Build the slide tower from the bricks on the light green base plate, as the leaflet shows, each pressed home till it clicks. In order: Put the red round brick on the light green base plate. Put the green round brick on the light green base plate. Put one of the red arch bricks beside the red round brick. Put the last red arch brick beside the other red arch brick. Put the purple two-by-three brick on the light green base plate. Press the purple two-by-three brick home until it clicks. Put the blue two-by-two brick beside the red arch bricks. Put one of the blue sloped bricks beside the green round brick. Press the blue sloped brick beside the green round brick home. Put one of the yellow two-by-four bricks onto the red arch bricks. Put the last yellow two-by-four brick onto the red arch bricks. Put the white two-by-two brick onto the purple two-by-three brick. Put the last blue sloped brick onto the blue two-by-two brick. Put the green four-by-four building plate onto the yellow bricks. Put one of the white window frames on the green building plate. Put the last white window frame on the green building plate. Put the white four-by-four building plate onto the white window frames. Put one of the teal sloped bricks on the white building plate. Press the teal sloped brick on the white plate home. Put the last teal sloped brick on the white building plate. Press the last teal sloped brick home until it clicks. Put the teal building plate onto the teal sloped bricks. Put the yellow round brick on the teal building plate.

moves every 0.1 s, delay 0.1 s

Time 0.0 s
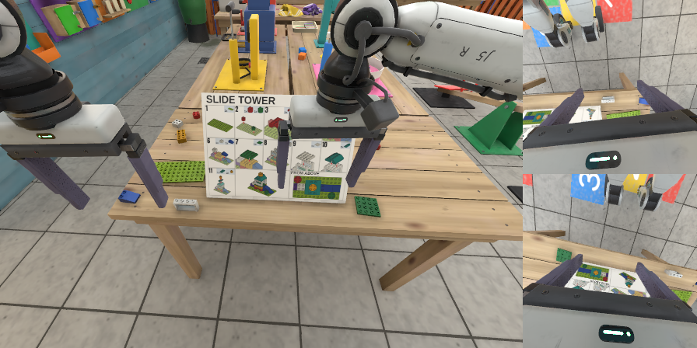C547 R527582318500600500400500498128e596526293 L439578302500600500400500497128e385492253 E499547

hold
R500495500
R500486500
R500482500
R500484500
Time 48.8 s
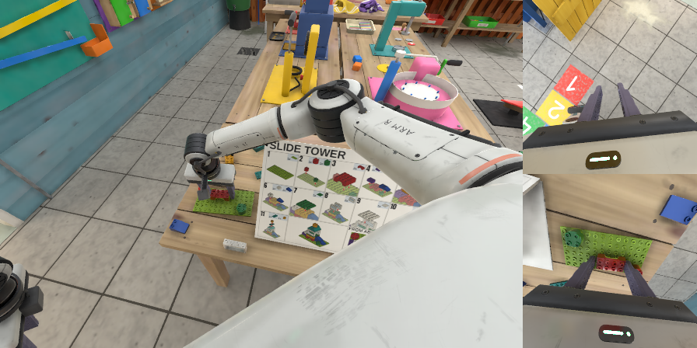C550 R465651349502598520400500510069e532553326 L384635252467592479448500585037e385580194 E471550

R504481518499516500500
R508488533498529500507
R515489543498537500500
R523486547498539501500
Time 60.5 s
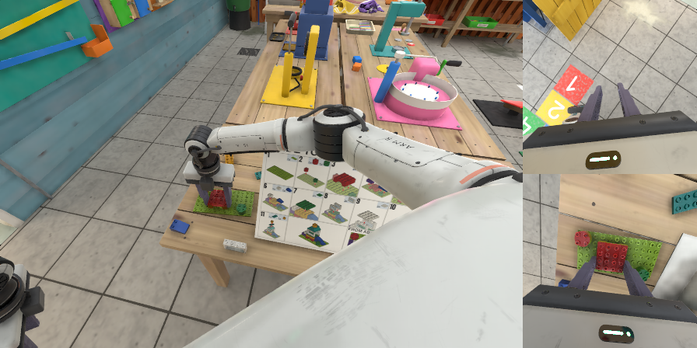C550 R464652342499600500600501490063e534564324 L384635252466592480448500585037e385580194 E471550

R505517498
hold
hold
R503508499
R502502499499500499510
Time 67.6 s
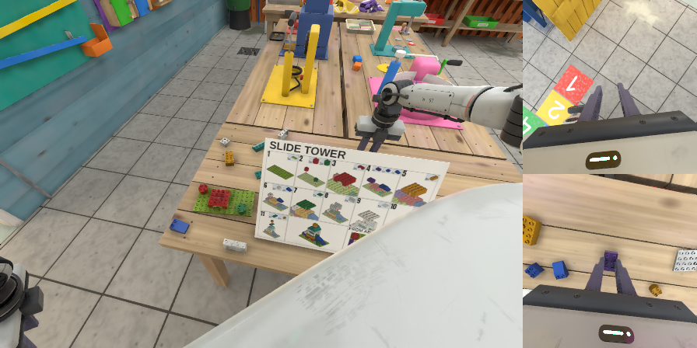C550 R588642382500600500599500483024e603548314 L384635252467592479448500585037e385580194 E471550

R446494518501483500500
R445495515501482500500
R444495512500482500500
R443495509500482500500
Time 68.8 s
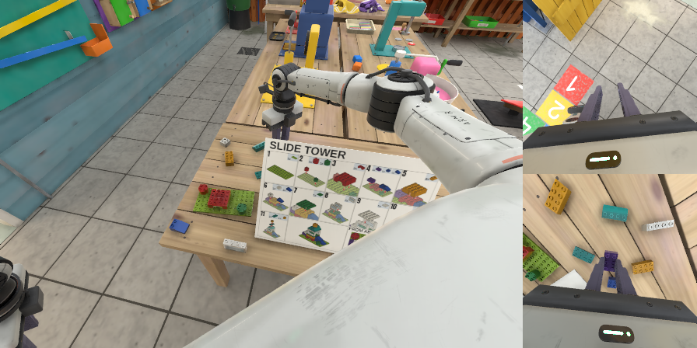C550 R513636389500600500578500562024e556552330 L384635252467592479448500585037e385580194 E471550

R447498478500481500500
R449498474500482500500
R450499471500482500500
R452499469500482501500
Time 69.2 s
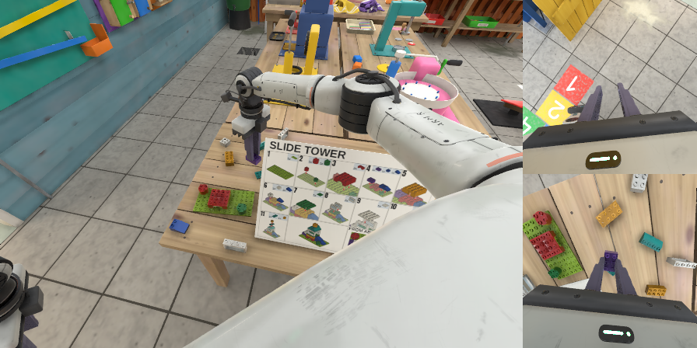C550 R490635379500600500557500582024e543552329 L384635252467592479448500585037e385580194 E471550

R453499467500483501500
R455500465500484500500
R456501463499484500500
R461502464499485500500
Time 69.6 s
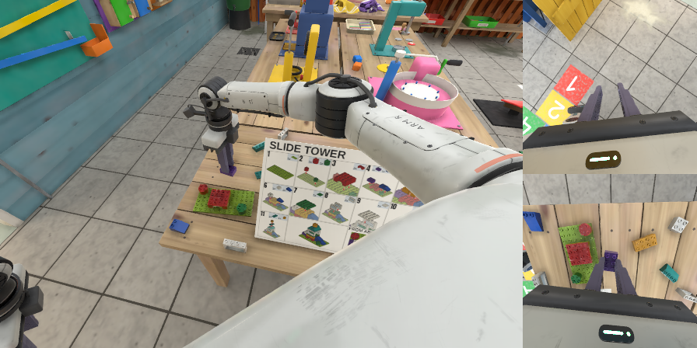C550 R469635365500600500534500594024e532552326 L384635252466592479448500585037e385580194 E471550

R466503466500486500500
R472504471500489501500
R479506478500492501500
R489509488
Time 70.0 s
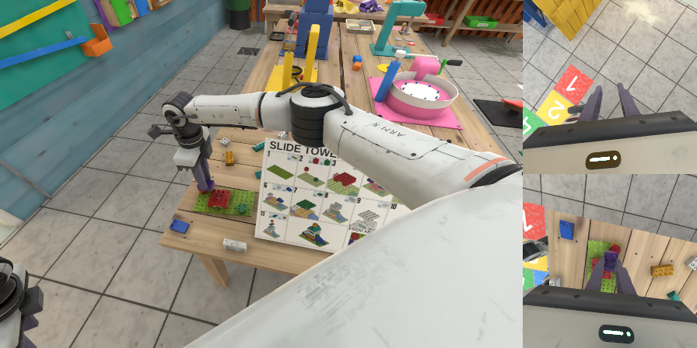C550 R453636350500600500514500599024e521553322 L384635252467592479448500585037e385580194 E471550

R497510496500499500500
R500507500
hold
hold
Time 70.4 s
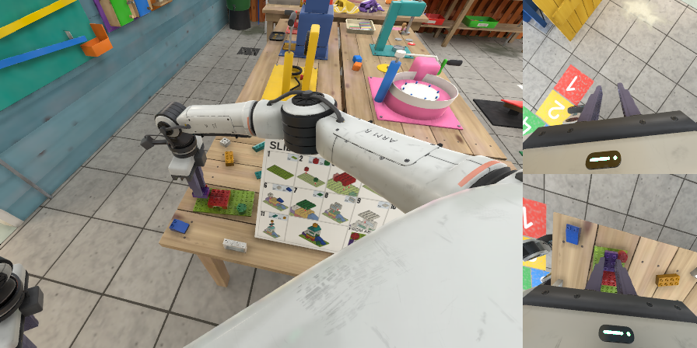C550 R451640347500600500510500600024e519555320 L384635252467592479448500585037e385580194 E471550

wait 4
R500501500
R500504499
R500510499
R500515500
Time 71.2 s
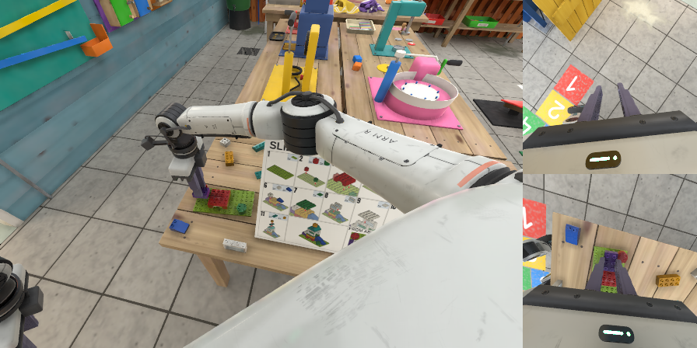C550 R451641346500600500510500600024e519556320 L384635252467592479448500585037e385580194 E471550

R500513500500499500500
R500508501
R501505501
R501504500
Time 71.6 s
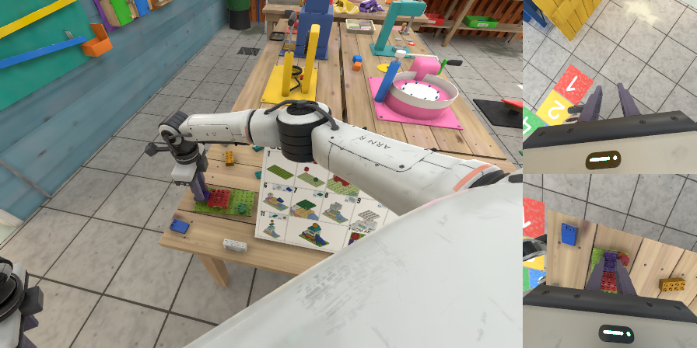C550 R451646347500600500509500600024e517558318 L384635252467592479448500585037e385580194 E471550

hold
R500501500
hold
hold
R500501500500500500510
R500501500500500500506
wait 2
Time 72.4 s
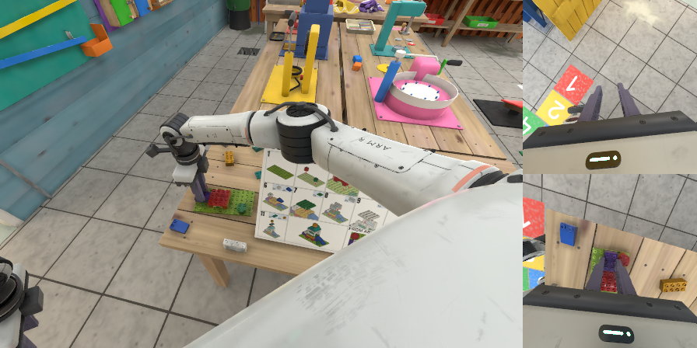C550 R451647347500600500509500600024e517559318 L384635252467592479448500585037e385580194 E471550

hold
hold
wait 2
R500494500
R500489500500500500487
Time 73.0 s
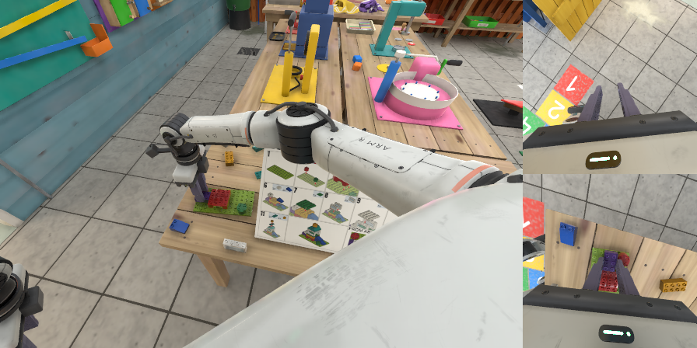C550 R451647347500600500509500600030e517559318 L384635252467592479448500585037e385580194 E471550

R500491500
R499497500
R499499500
hold
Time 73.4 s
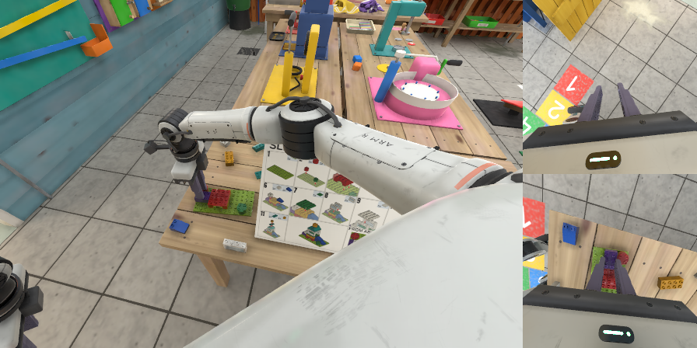C550 R451644347500600500509500600017e518557319 L384635252467592479448500585037e385580194 E471550

R500500501500500500495
hold
R500501500
R500505499
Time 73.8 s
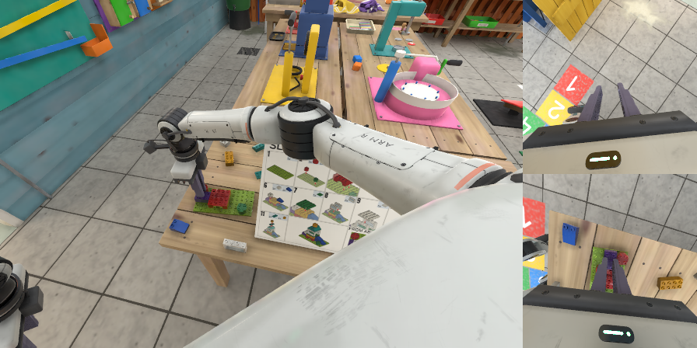C550 R451644347500600500509500600012e518557319 L384635252467592479448500585037e385580194 E471550

R501509500
R502513499
R502515498
R502515498
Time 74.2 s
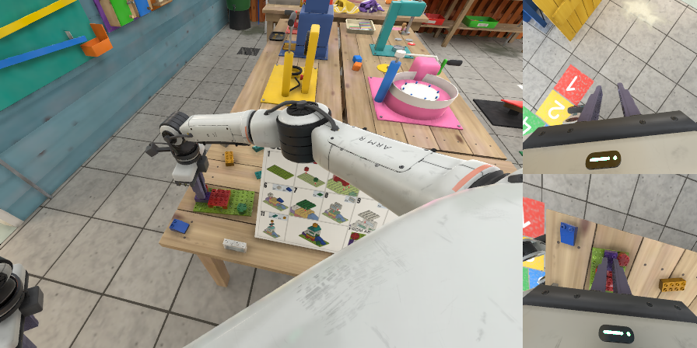C550 R451646347500600500509500600012e517558318 L384635252467592479448500585037e385580194 E471550

hold
hold
hold
R501504499
R500495500
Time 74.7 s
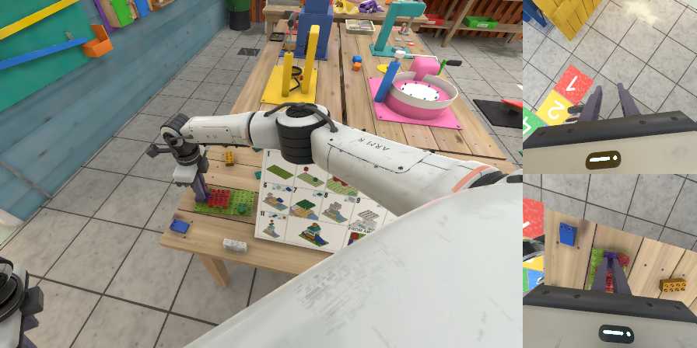C550 R451647347499600500509500600012e517559318 L384635252466592480448500585037e384580195 E471550

R501477501500501500500
R503458503500502500532
R509450508500503499500
R514449513499505498500
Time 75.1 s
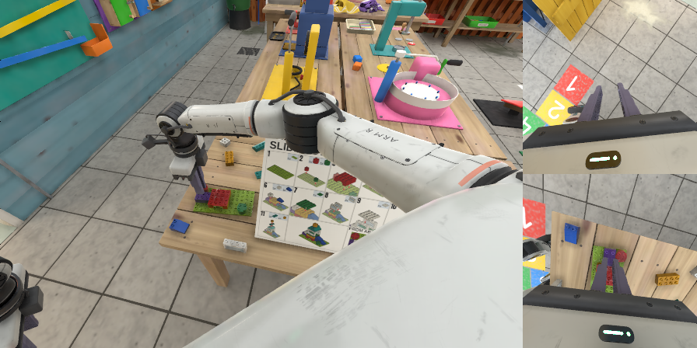C550 R451637347500600500511500599012e520554321 L384635252467592479448500585037e385580194 E471550

R520451517499507498500
R526454520499508498500
R533460523499511497500
R537466525499512497500
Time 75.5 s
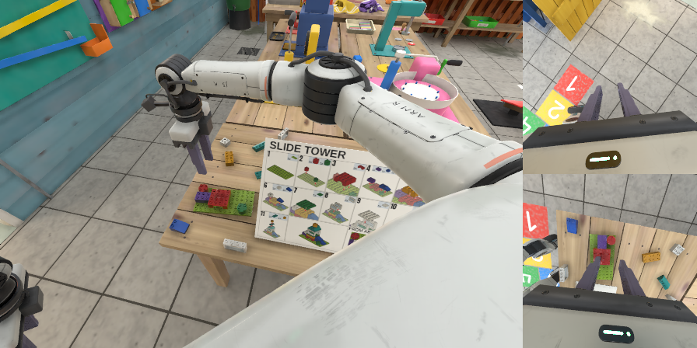C550 R460616355502600499520500598044e528543326 L384635252467592479448500585037e385580194 E471550

R542473525499514497500
R547478524499515496500
R550485522498515496500
R552492520498516496500
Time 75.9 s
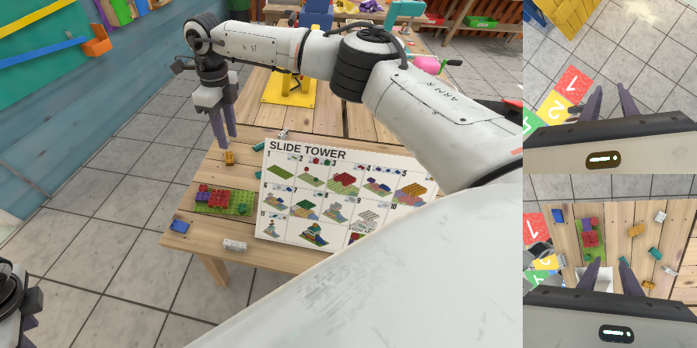C550 R478603365506600497540500592044e539536330 L384635252467592479448500585037e385580194 E471550

R554500517498516496500
R554506514498516496500e533499501
R554514510497516497500
R552520506497515497500
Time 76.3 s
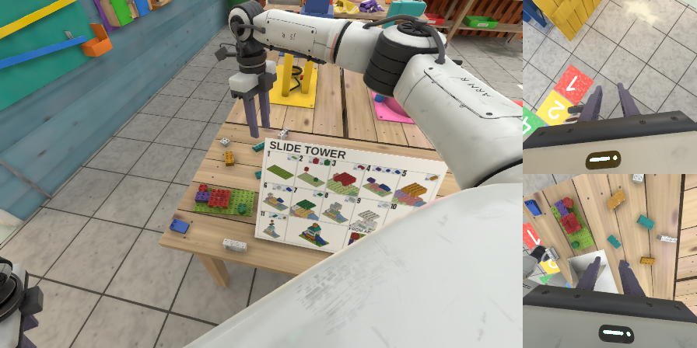C550 R502602373510599492561500579044e553535331 L384635252467592479448500585037e385580194 E471550

R549528503498513497500
R544534501498512498500
R537541499498510498500
R531546498498508498500
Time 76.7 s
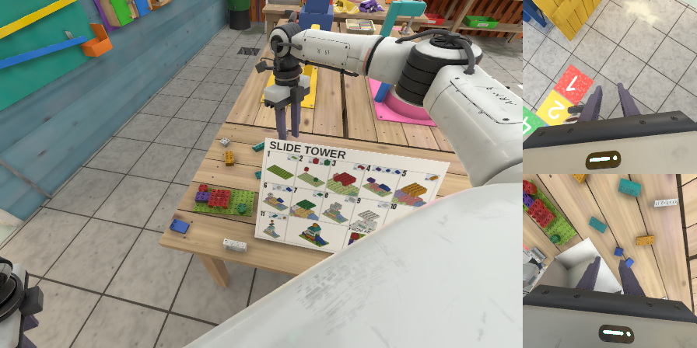C550 R523614375511598486577501564044e567540330 L384635252467592479448500585037e385580194 E471550

R522546499499506499500
R515544499500504500500
R508538499500502500500
R503531499
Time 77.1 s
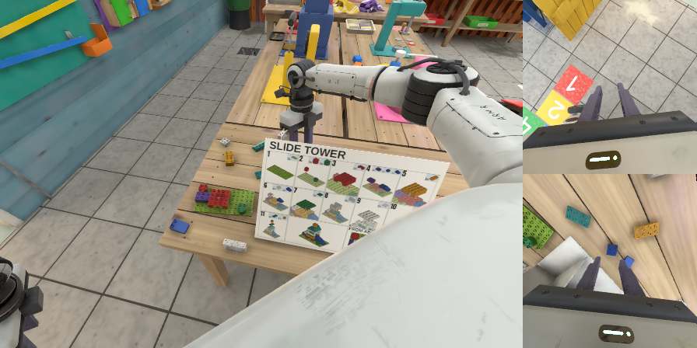C550 R534633374511598483583501556044e571549329 L384635252467592479448500585037e385580194 E471550

R501521500
R500514500
hold
R500502500
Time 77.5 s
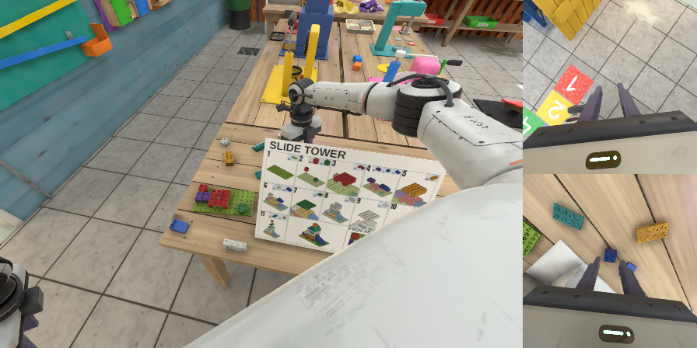C550 R535644374511598482583501556044e569553328 L384635252467592479448500585037e385580194 E471550

hold
hold
hold
R500507500
R500514500
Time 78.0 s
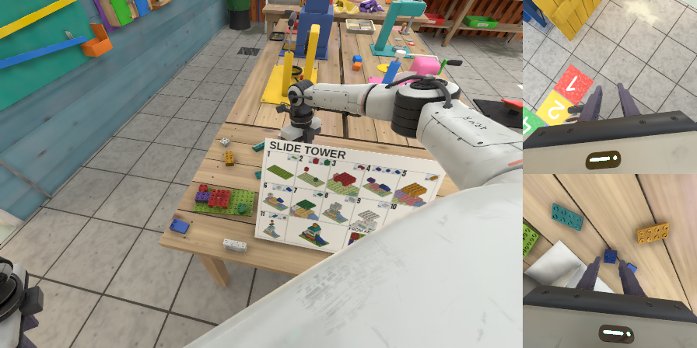C550 R535645374511598483583501556044e569554328 L384635252467592479448500585037e385580194 E471550

R500516500
R500514500
R500510500
R500504500
